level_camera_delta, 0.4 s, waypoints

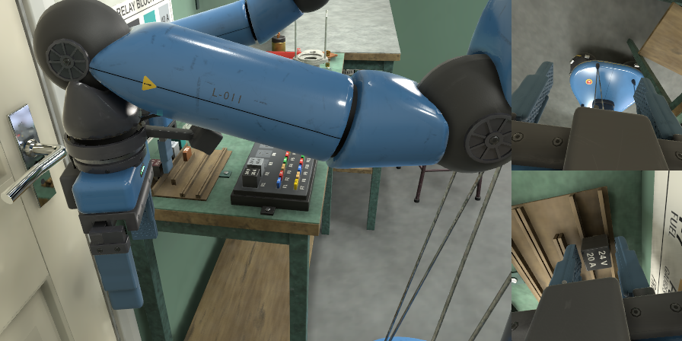R -223 444 793, 0 100 0, -98 0 21, 41. L -140 315 359, 0 100 0, -5 0 100, 94. Base. Camera 1303, -2 51 86, 100 4 0

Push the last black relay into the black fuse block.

R500500500500500500460 L500500500 B500500500
